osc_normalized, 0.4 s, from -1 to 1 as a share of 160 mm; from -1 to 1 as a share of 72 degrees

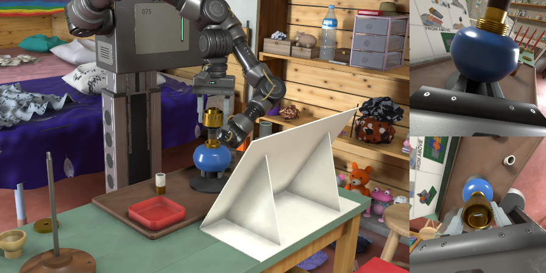R 566 -97 205, 0 0 -100, -68 -73 0, 57. L 564 -95 42, 70 -71 -14, -71 -70 0, 36. Camera 1628 -883 592, -77 55 -32, 58 82 2

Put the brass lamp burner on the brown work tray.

[-0.045, -0.276, -0.028, -0.001, -0.001, -0.057, 0.14, 0.000, 0.000, 0.000, 0.000, 0.000, 0.000, 0.60]
